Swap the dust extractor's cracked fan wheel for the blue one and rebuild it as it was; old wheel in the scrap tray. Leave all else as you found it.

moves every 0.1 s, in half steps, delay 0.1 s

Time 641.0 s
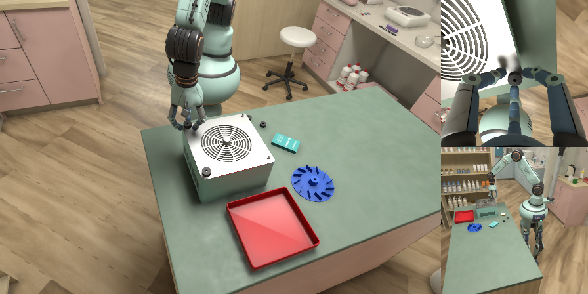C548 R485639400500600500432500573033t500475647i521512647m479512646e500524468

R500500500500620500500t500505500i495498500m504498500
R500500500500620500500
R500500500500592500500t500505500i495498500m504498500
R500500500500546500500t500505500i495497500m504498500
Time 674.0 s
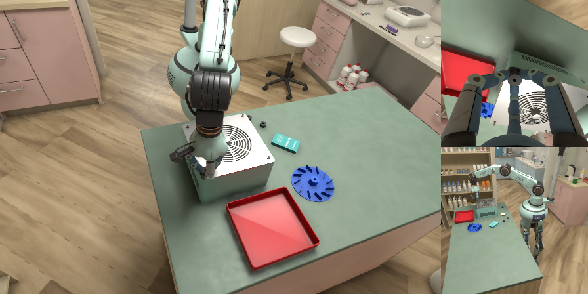C548 R501640356500600500476500597020t500482646i516510646m485508646e505556440

R500500500500394500500i490493494
R500498500500382500500t500509496i489492494m513494494
R500498500500380500500t500510496i487491493m515493493
R500500500500380500500t500512495i486490492m516492492
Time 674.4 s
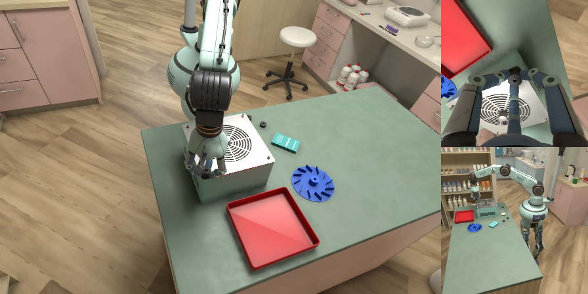C548 R501640356500600500407500536019t500483646i515510646m485508646e505556440

R500500500500380500500t500512494i485490491m517492491
R499498499500380500500
R499500499500378500500
R500500500500380500500
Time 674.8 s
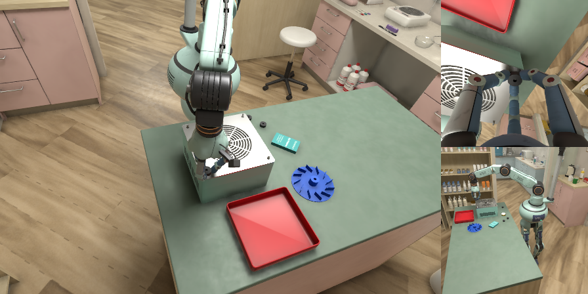C548 R501640356500600500408500460019t500483646i515510646m485508646e505556440

R501498499500380500500
R501498499500380500500
R501500499500380500500
R501500499500378500500
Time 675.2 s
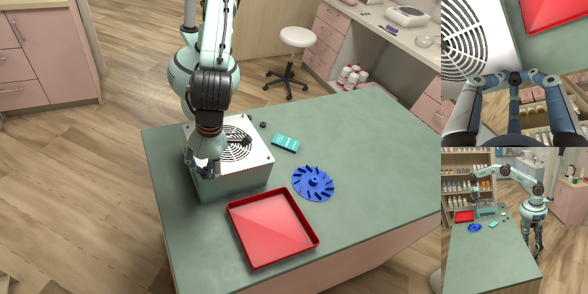C548 R501640356500600500474500403019t500483646i515510646m485508646e505556441

R501498499500380500500i486489492m518493491
R503498500500378500500
R503500500500378500500
R503500500503380500500
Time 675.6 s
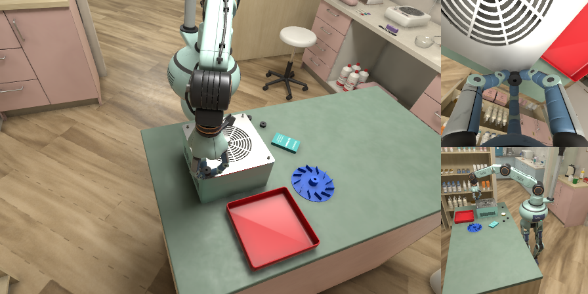C548 R501640356500600499559499419019t500483646i516509646m485508646e505555441

R501498501501380501500
R501500501500380500500
R501500501500380500500
R501498501501380501500
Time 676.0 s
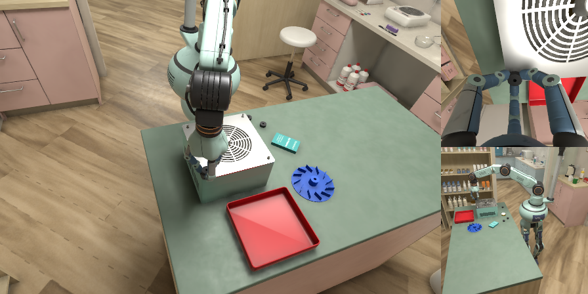C548 R501639356500600499600500495019t500483646i516509646m485508646e505556441

R501498501501378501500
R500500503501380499500
R500500503500380500500t500506497i492495496m509497496
R500498503500380500500t500501500i499500500m500500501
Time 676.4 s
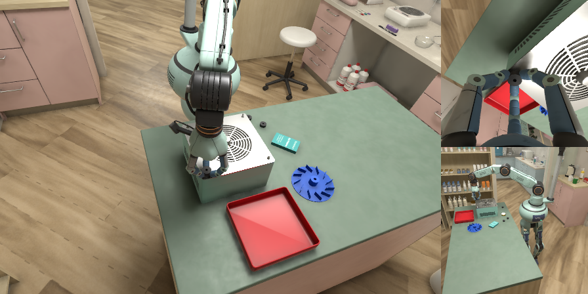C548 R501639356500600500556500583020t500482646i516509646m485508646e505556441

R499498501501434501500t500498500i502501500m498501500
R499500501500528500500t500496500i504502500m497502500
R500500500500596500500t500496499m497503499
R500500500500618500500i503502500
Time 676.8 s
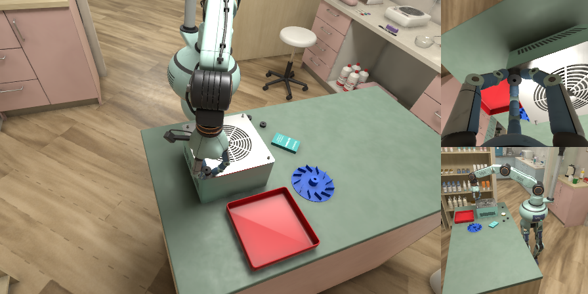C548 R501639356500600500568500573026t500478646i519511646m482510647e505556441

R500502500500622500500t500498500m497502500
R500500500500620500500
R500500500500620500500m498501500
R500500500500620500500
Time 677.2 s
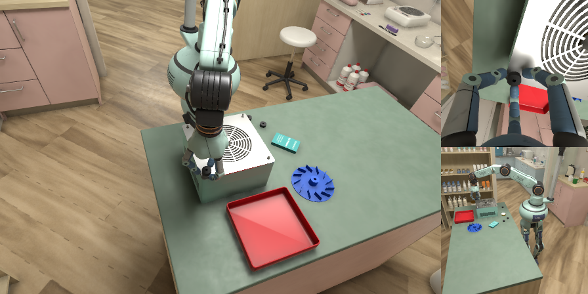C548 R501639356500600500598500481031t500476646i521512646m479512646e505556441

R500500500500618500500t500499500i501500500
R500500500500620500500
R500500500500618500500
R500500500500618500500
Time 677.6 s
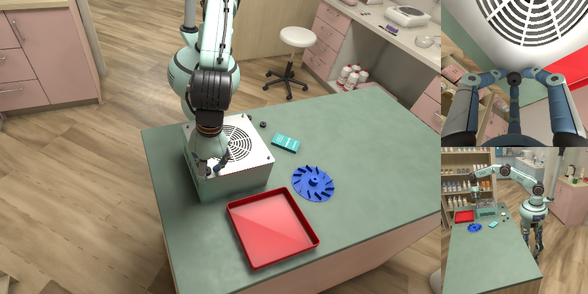C548 R501639356500600500556500417033t500476646i521512646m479512646e505556440

R500500500500620500500
R500500500499622501500
R500500500499622501500t500504500i496498500m504498500
R500500500499620499500
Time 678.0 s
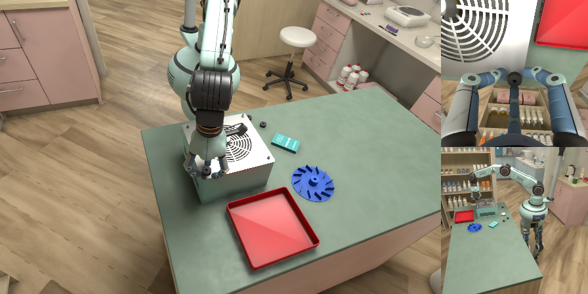C548 R501639356499600500471500404032t500476646i521512646m479512646e505556441

R500500500499594499500i496498500
R500500500500546500500t500504500i496498500m504498500
R500500500t500504500i496498500m504498500
Rt500504500i496498500m504498500
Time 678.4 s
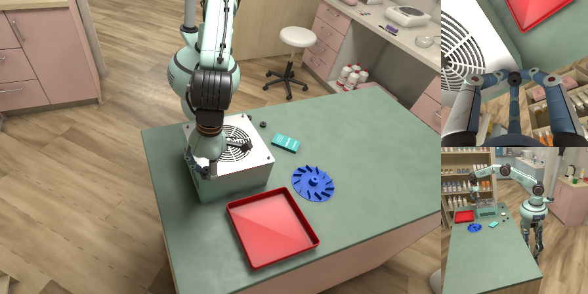C548 R501639356500600500434500425022t500481647i517509647m484509647e505556441

R500500500500500500500t500501500i497498499m503498499
Rt500506497i491495495m509495495
Rt500511494i485492491m515491491
R500500500500472500500t500512493i484491490m516491490
R500500500500426500500t500511494
R500498500500394500500t500511495i485492492
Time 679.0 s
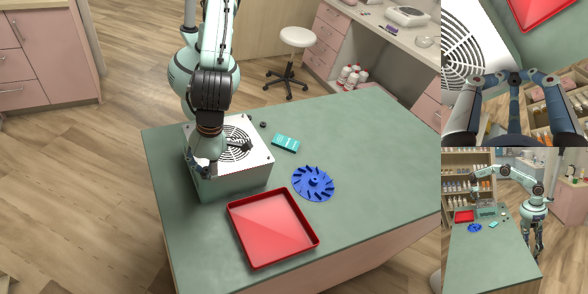C548 R501639356500600500454500411019t500482645i515508646m484508646e505556441

R500498500500382500500
R500498500500382500500
R500498500500382500500
R500498500501380501500
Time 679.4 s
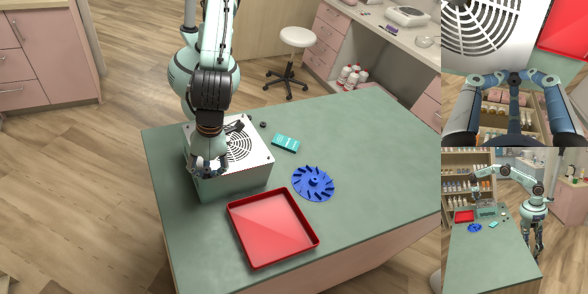C548 R501639356500600500530500404019t500482646i515508646m484508646e505556441

R500498500501380501500
R500498500500378500500
R500498500500378500500
R500498500500382500500
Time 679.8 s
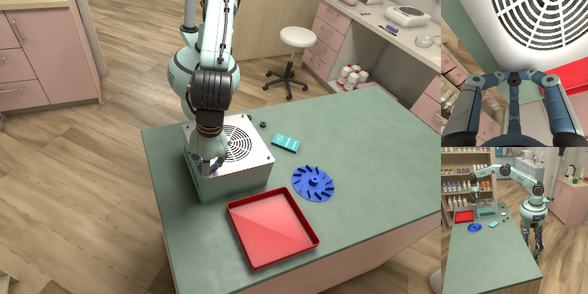C548 R501639356500600500593500463019t500482646i515508646m484508646e505556441

R500498500501380501500
R500498500500380500500
R500496500500380500500
R500496500500378500500
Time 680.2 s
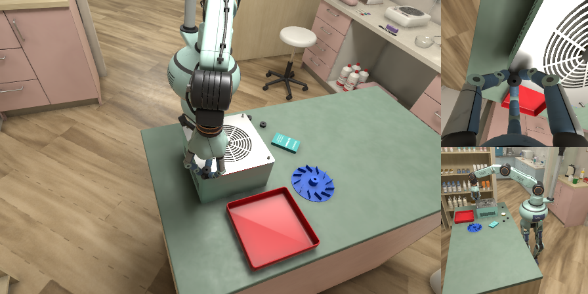C548 R501639356500600500587500550019t500482646i515508646m485509646e505556441

R500496500501380501500
R500498500500408500500
R500500500500454500500
R500500500
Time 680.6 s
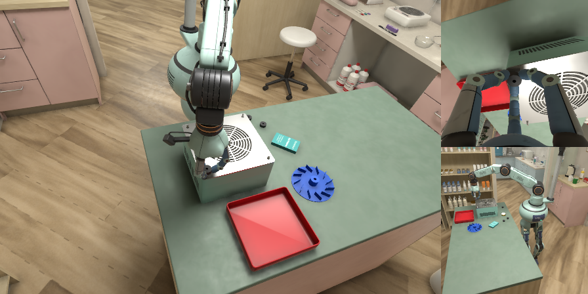C548 R501638356500600500530500595019t500482646i515508646m485509646e505555441

hold
hold
R500488500
R498476504500506500500
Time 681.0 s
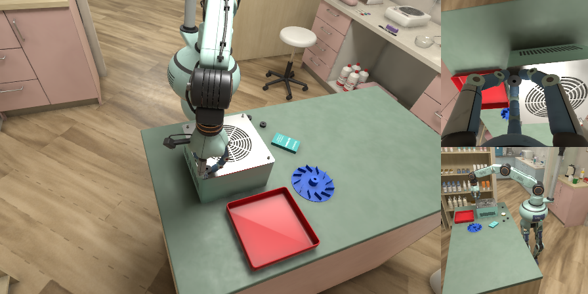C548 R501638356500600500528500596019t500482646i515508646m485509646e505555441

R485470519500528500500
R470470538500554500500
R451478565500580500500
R436488587500600500500i485494492m515492492
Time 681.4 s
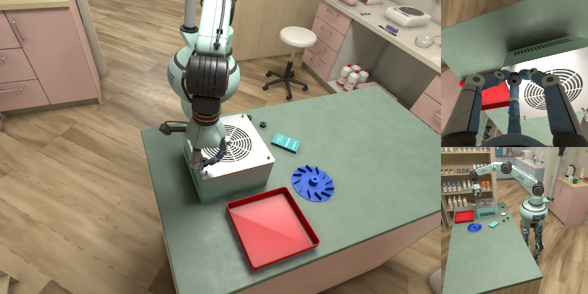C548 R495632364500600500561500579019t500482646i515508646m485509646e503544448

R427494598500610500500
R427496598500612500500
R425498599501614499500
R425502599501614499500
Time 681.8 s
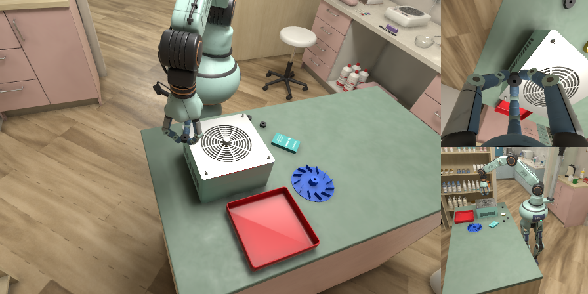C548 R479631385500600499600500507019t500482646i515508646m484509646e497529462

R425512596503610500500
R428524593503610500500
R433544589501614501500
R440562580501612501500
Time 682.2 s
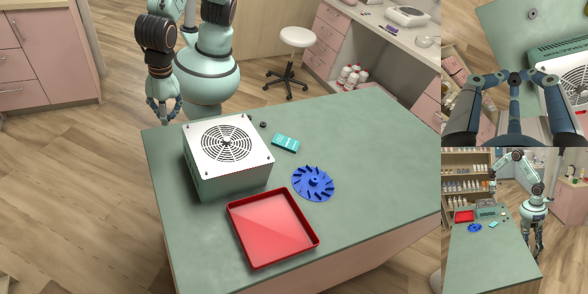C548 R463636405500600499572499430019t500482646i515508646m484509646e490522471

R452584563503610500500
R461602547500612500500
R476610530500612500500
R488604516500606500500
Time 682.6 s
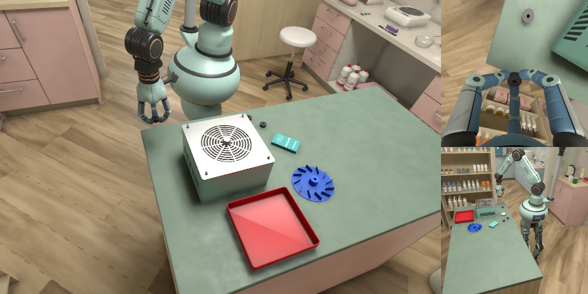C548 R455657416500600500497500400019t500482646i515508646m484509646e482528467

R495584507501590501500
R497558503500568500500
R500534500499538501500
R500520500t500509496i488495494m512493494
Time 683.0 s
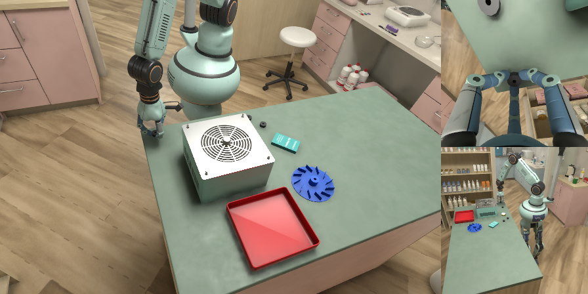C548 R454670417500600500449500414019t500482646i515508646m484509646e478536460

Rt500503499i496498499m504498499
R500502500t500499500i501500500m499501500
Rt500497500i503501500m498502500
Rt500495500i504502500m496502500
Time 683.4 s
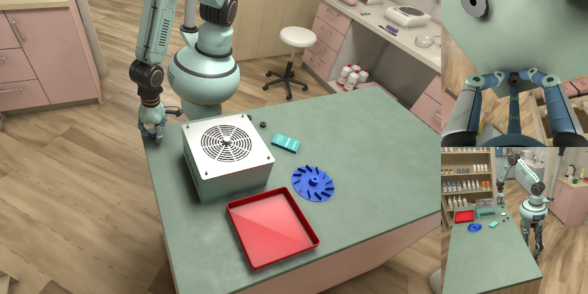C548 R454672417500600500448500415022t500481646i516509646m483509647e478536459

Rt500492500i507505500m493504500
Ri506504500m494503500
hold
hold
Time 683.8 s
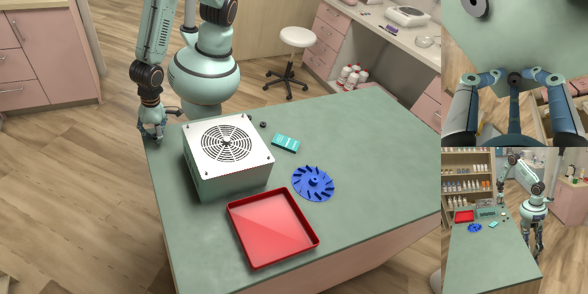C548 R454672417500600500448500415036t500473646i522513646m477513646e478536459

hold
hold
R500490500
R500476500
R500456500500494500500
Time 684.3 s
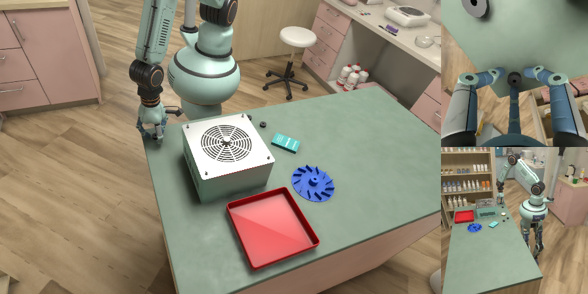C548 R454671417500600500448500415038t500473646i524513646m476513646e479535461

R503434500500484500500
R509410498501474499500
R514394492501466499500t500502500i498499500m502499500
R527388486500460500500i496498499m504498499
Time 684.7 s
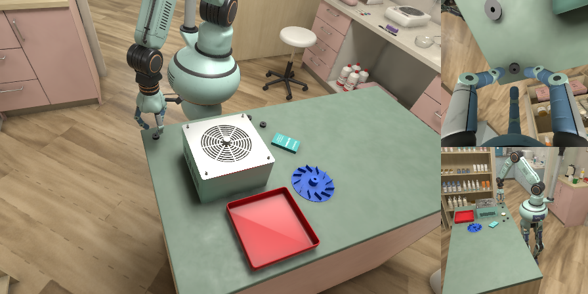C548 R456652417500600500464500407038t500473646i524513646m476513646e484525470

R540390479500458500500i498499500m502499500
R556404470500460500500t500503499i495497498m506497498
R571418462501462499500t500499501i501501501m499501501
R585440457503462500500t500504499i495497498m505497498
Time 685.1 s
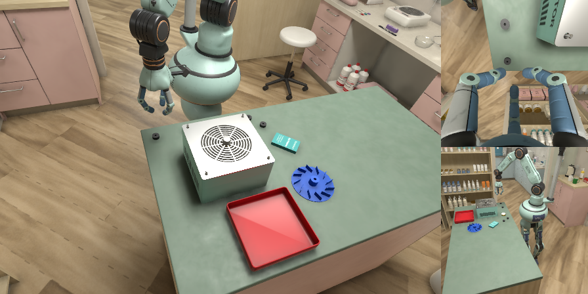C548 R465632412500600499490499401031t500475646i520511645m480511645e494518478

R595460450500460500500t500498501i502501501m498501501
R604478445500460500500t500500501m498501501
R607492445501460499500
R606502446500460497500i502501501
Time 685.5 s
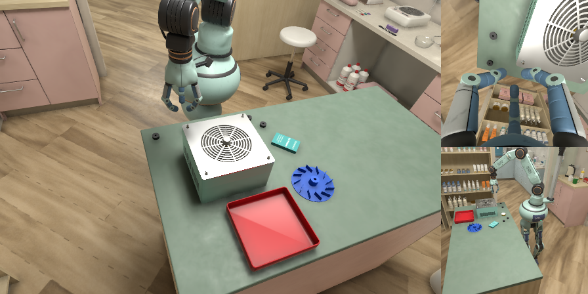C548 R487624401499600500520500402032t500475647i521512646m479512646e503519474

R604506445499460499500
R603512446499462499500
R594518451499464499500
R562534467499472499500
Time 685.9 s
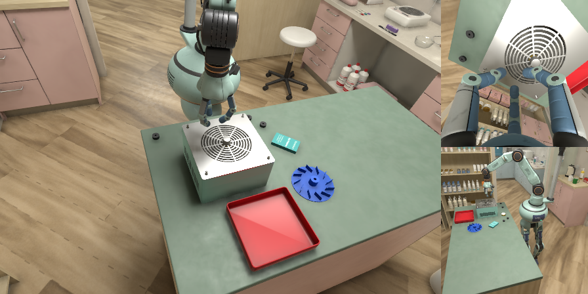C548 R509626389500600500548500412034t500475647i522512646m478512647e512525466

R525542485500482500500
R504530499
R499510501499498499500
hold
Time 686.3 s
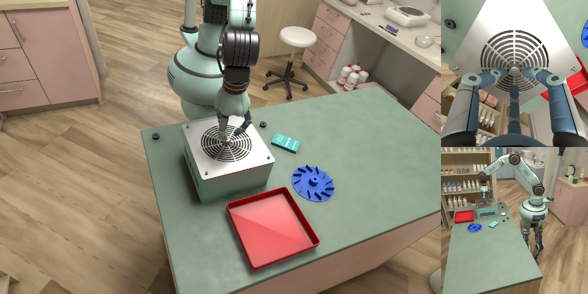C548 R515633386500600500558500418034t500475647i522512646m478512647e514528463

hold
hold
R500518497
R500532497
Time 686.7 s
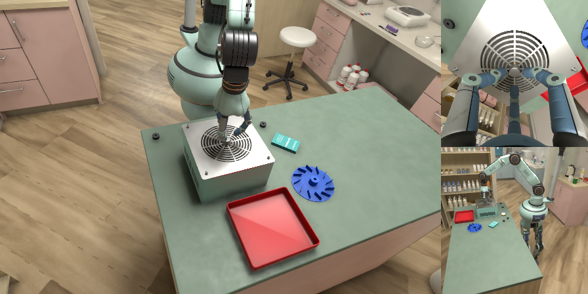C548 R515633386500600500557500418034t500475647i522512646m478512647e514528462

R501536499
R500528500
R500516500
hold
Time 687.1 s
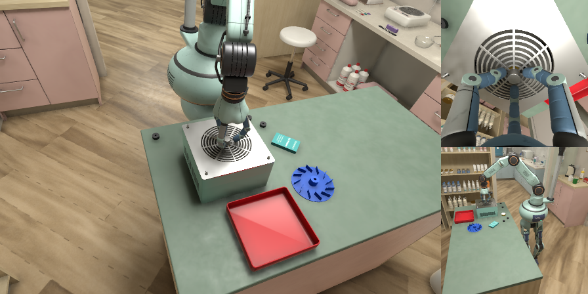C548 R515640386500600500557500418034t500475647i522512646m478512647e514531460

hold
Rt500506500i496498500m505498500
hold
Rt500506500i496498500m505497500
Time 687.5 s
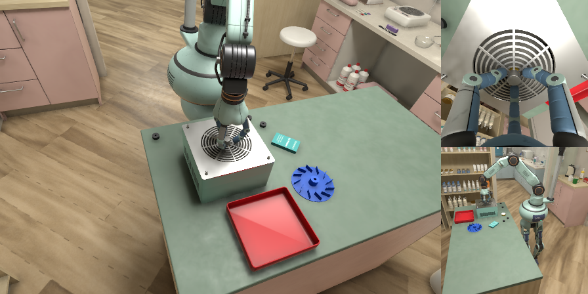C548 R515640386500600500557500418028t500479647i520511647m481511647e514531460

Rt500506500i496498500m505497500
Rt500501499i496498500m505497500
Ri496498500m505497500
Ri496497500m500499499
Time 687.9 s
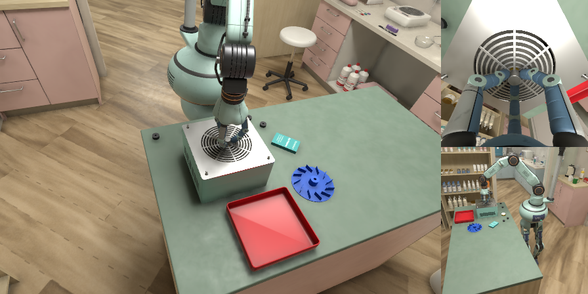C548 R515640386500600500557500418021t500481647i516509647m485509648e514531460

Rt500508497i494497497m507496496
Rt500516494i485492491m517490490
Rt500518492i482490488m521488488
Rm520488488
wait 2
R500488500
R500476500
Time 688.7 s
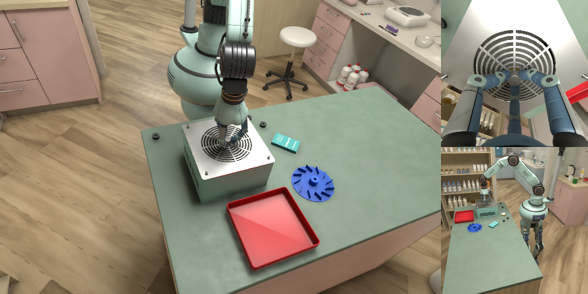C548 R515640386500600500557500418018t500483646i514508646m486509647e514530460

R500470500t500517492i481489488m521487487
R504464502t500519491i479488487m523486485
R525458504t500521489i477487485m526485483
R552456506t500523487i477488484m527485481
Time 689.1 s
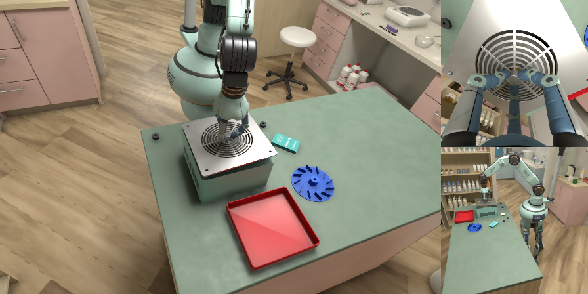C548 R515634386500600500557500418017t500482647i514507645m485507646e514528463

R590464512t500525486i477489484
R621478516
R625492521t500523488i475486483m525485482
R621494522
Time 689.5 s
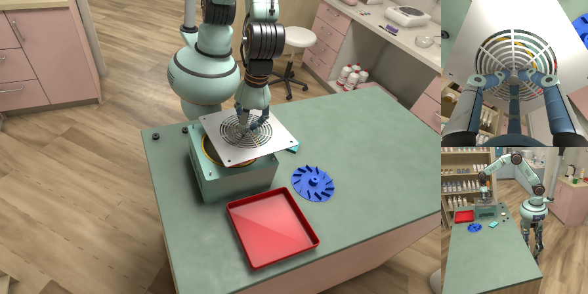C548 R539628390499600500557500418017t500482647i514507645m487508646e524526467

R617496523501498499500
R619498523
R622498523
R625498523
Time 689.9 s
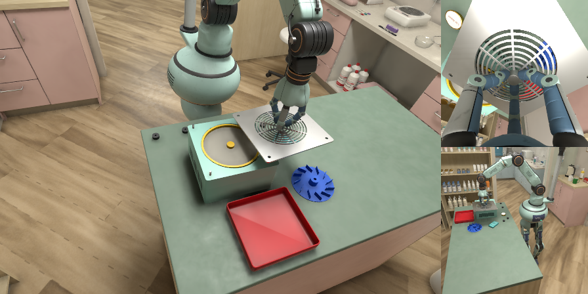C548 R561628394499600500558501419017t500482647i514507645m486508646e535529469

R621498522499500499500
R619498523
R621498522
R622502523t500522488i474486481m526484481
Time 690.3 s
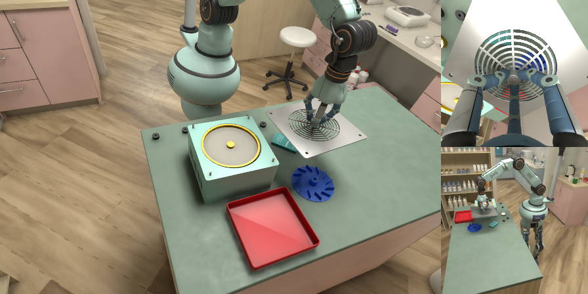C548 R587628399499600500558500419017t500482647i514507645m486508646e547535469

R621512522
R618526522
R604548518
R591568516
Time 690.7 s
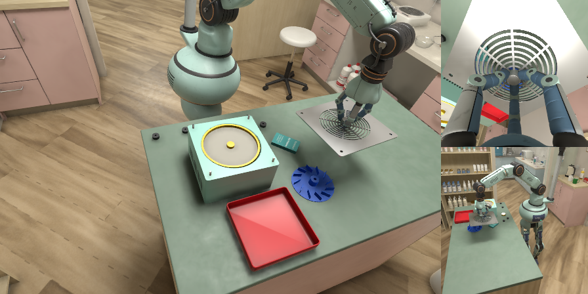C548 R616634405499600500558501419017t500482647i514507645m486508646e561548468

R574590513
R556604508
R534608504
R518608502
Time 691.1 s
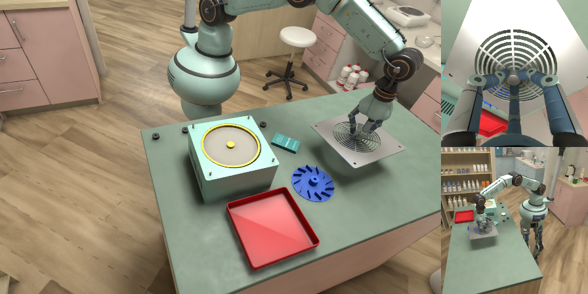C548 R628652407499600500558501419017t500482647i514507645m486508646e570565465

R506586500499498499500
R500558500t501521489m525484481
R499534499
R497522500t500516492i479489487m520488487
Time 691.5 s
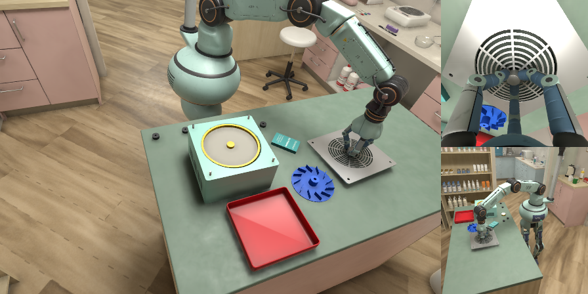C548 R630670407500600500559500419017t500482647i514507645m486508646e573573464

R500508500t500506498i492496497m507495497
Rt500499500i501500500m499500500
Rt500496500i503501500m498501500
Rt500495500i504502499m496502499
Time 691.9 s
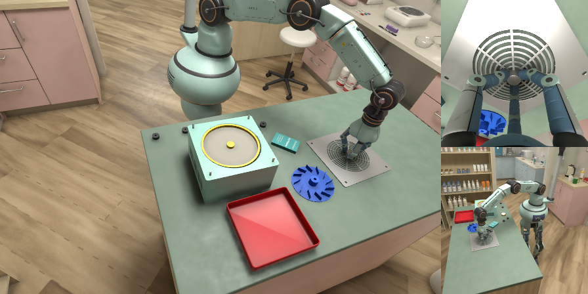C548 R630671407500600500559500419020t500481647i515508646m485509647e573574463

Rt500491499i508505499m492505499
Rt500494499i506504500m492505499
Rt500497500m495503500
Ri502502501
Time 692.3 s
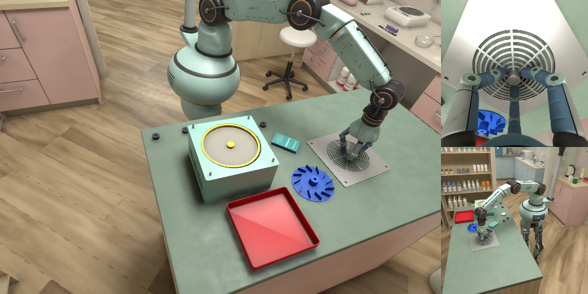C548 R630671407500600500559500419036t500473646i522512646m478513646e573574464

hold
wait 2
R500488500
R500474500
R497452500
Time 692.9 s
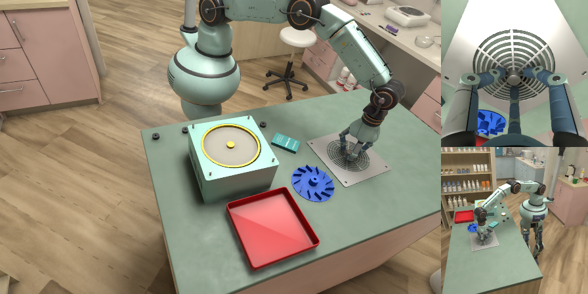C548 R630668407500600500559500419037t500473647i523513646m477513646e572572464

R494434500
R486408497
R473392495t500501499
R455392493t500506498i494497498m506497498
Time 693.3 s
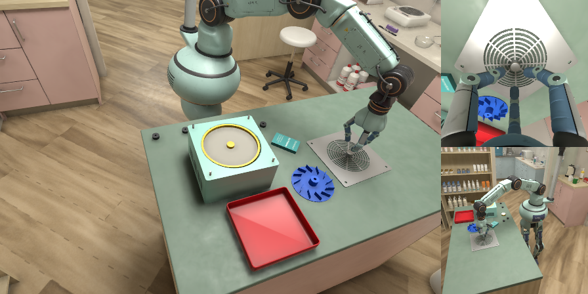C548 R626650406500600499559499419037t500474647i523513646m477513646e568560466

R438400489t500501499i499499500m501499500
R416418485t500507498i492495497m508495497
R400436483t500498501i501501501m499501501
R389460480501502501500
